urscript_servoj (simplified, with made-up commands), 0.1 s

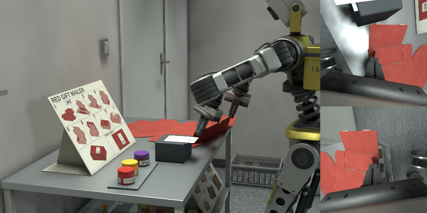R joints 71 41 -99 131 44 -94 168, 353 -151 883, 36 -17 -92, -91 -28 -31, 2. L joints 61 52 -89 133 40 -91 154, 362 194 883, 37 14 -92, 89 -33 31, 2. Torso joints 444. Base. Camera -383 1810 1355, 49 -85 -20, -87 -49 -2
right: servoj([1.2382, 0.7115, -1.7363, 2.2832, 0.7664, -1.6486, 2.9394])
right: rq_move(251)
left: servoj([1.0728, 0.9087, -1.5539, 2.3139, 0.6907, -1.5944, 2.6837])
left: rq_move(251)
set_torso([0.444])
set_base([0.000, 0.000, 0.0000])

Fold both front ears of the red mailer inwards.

right: servoj([1.3404, 0.7000, -1.7956, 2.2190, 0.8459, -1.5426, 2.5522])
right: rq_move(255)
left: servoj([1.1654, 0.8564, -1.6013, 2.2382, 0.7753, -1.5516, 2.3188])
left: rq_move(255)
set_base([0.000, 0.000, -0.0001])
